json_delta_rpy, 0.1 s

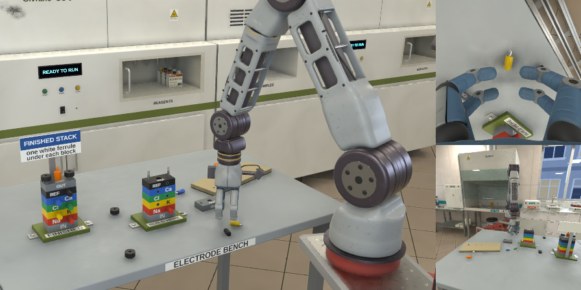R 507 -316 28, 0 1 -100, 32 95 1, 31, tips 18 -24 131, 18 24 131, -18 24 131, -18 -23 131. Base. Camera 900 1036 699, -24 -91 -32, -97 25 3

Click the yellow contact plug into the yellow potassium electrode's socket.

{"arm": {"position": {"x": -0.2, "y": 0.0, "z": -0.5}}}
